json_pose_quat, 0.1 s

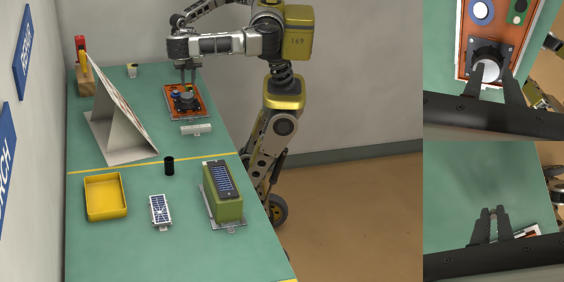R 440 -282 62, 0 0 -100, -100 -6 0, 12. L 357 1 117, 0 0 -100, -95 -32 0, 30. Base. Camera 63 1925 1090, 8 -83 -54, -99 -11 1
{"right": {"position": [0.440, -0.282, 0.062], "rotation": [0.000, 0.727, -0.687, -0.001], "gripper": 0.012}, "left": {"position": [0.357, 0.001, 0.117], "rotation": [0.001, 0.812, -0.584, 0.002], "gripper": 0.030}, "base": [0.000, 0.000, 0.000]}

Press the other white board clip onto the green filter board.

{"right": {"position": [0.416, -0.229, 0.069], "rotation": [0.000, 0.770, -0.639, 0.000], "gripper": 0.000}, "left": {"position": [0.356, 0.062, 0.123], "rotation": [0.000, 0.812, -0.584, 0.001], "gripper": 0.033}}
